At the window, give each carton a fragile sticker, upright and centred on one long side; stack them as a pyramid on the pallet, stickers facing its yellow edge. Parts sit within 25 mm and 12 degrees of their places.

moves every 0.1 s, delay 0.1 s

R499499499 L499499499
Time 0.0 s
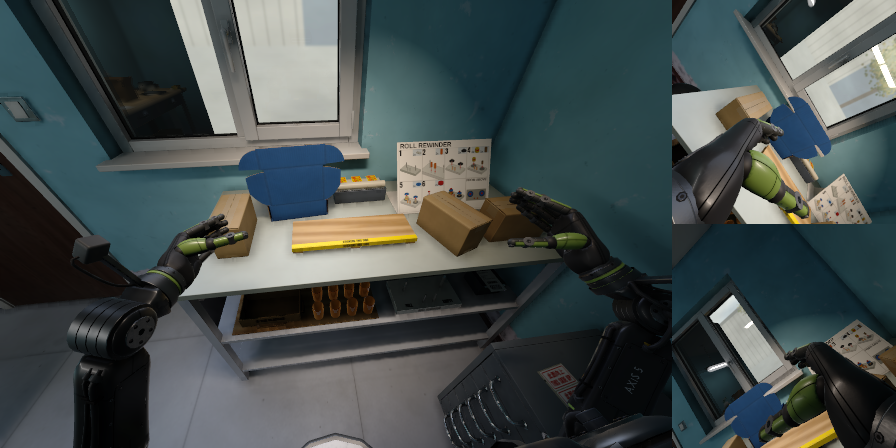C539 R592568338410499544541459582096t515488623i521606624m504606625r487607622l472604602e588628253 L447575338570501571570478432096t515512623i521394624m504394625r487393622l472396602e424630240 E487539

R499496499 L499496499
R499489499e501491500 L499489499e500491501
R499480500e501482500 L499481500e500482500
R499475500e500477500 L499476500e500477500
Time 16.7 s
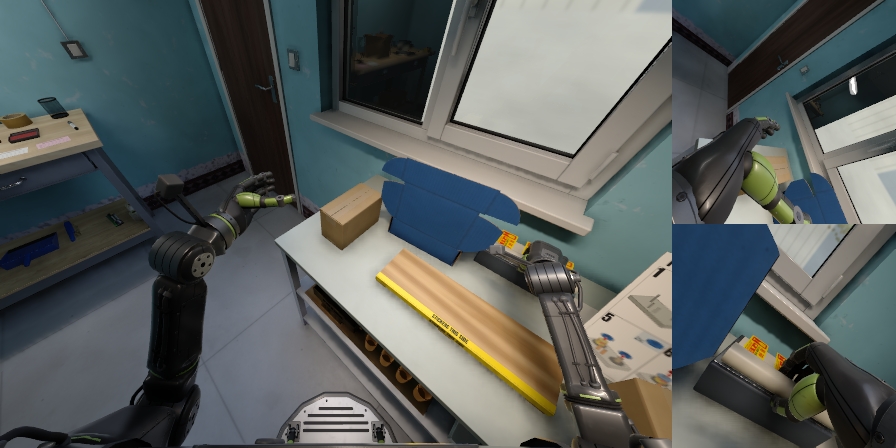C546 R640636345530591530564458565030t515526625i521571626m504571626r487571621l472567609e602620239 L472572348584501554553478418096t516523617i521383618m504383619r487382615l472385595e428628258 E500546

Rt500501500i500498500r500501500l500499500
Rt501517495i500489497m500494498r500498500l501501500
Rt504533486i499480494m500490496r500496499
Rt506543478i499474491m500487495r500494499l500499500
Ri499475491l500497499
Rt506543478i499474491m501486496l500496499
Rr501494499
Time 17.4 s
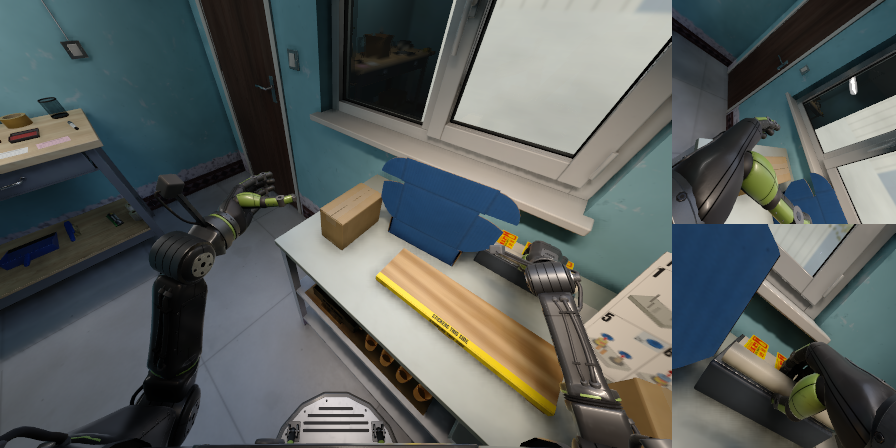C546 R640637345529591529564459565026t515529624i521569625m504570625r487571621l472566609e602620240 L472572348584501554553478418096t516523617i521383618m504383619r487382615l472385595e429628258 E500546

hold
R499498499
R498494499
R496490498
R491488496502502499500
R486487495
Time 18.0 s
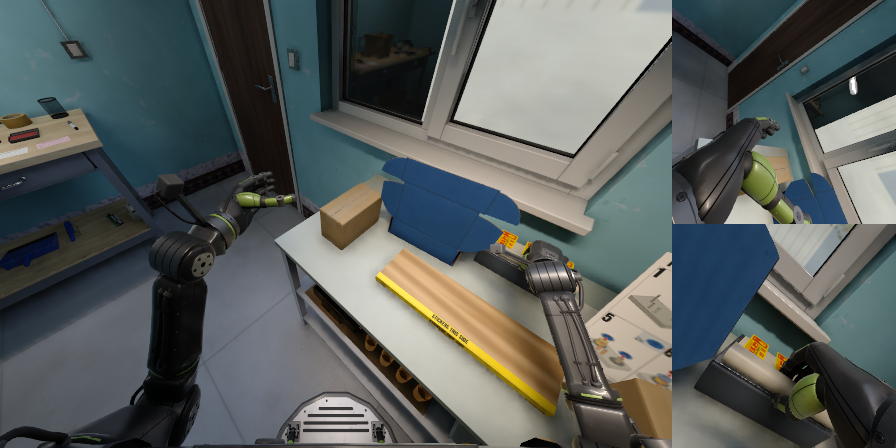C546 R639636344529591528564459565025t515529624i520569626m504570626r488570622l472565609e601620239 L472572348584501554553478418096t516523617i521383618m504383619r487382615l472385595e428628257 E500546

R482487493502503499500
R480487493502503499500m500486495r500493498
R480487494502503499500e493504501
R482487495502503499500
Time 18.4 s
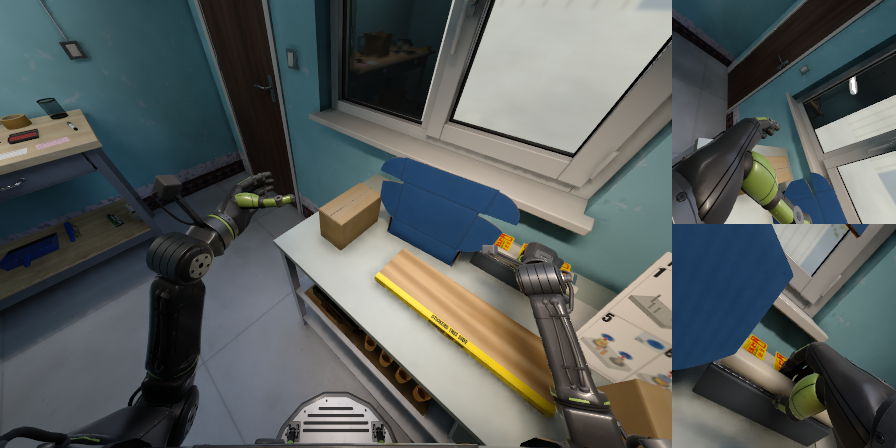C546 R633636341531591527566459562025t514529624i520569626m504570626r487570622l472564609e597623238 L472572347584501554553478418096t516523617i521383618m504383619r487382615l472385595e427628257 E500546

R483487495502503499500
R483487495502503500500
R483487495502503500500
R483489496502502499500
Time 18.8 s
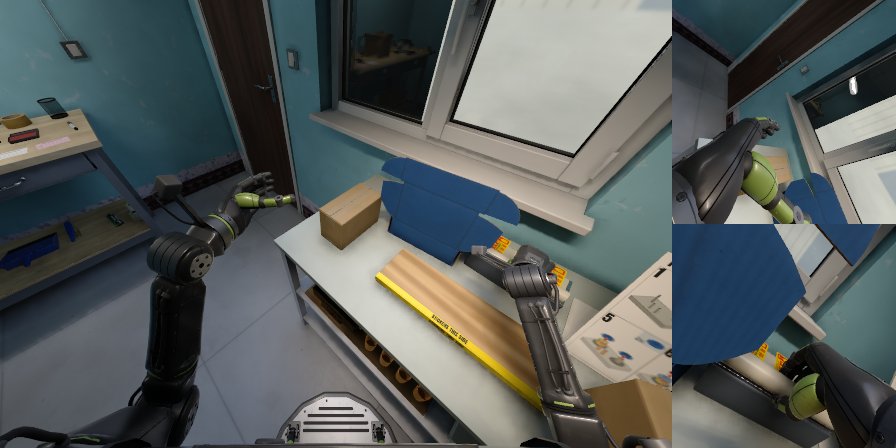C546 R627636339531591526569459560025t514529624i520569626m504569626r487570622l472564609e593625237 L472572347584501554553478418096t516523617i521383618m504383619r487382615l472385595e427628257 E500546

R487493497
R492497498502501499500
R494498499
hold
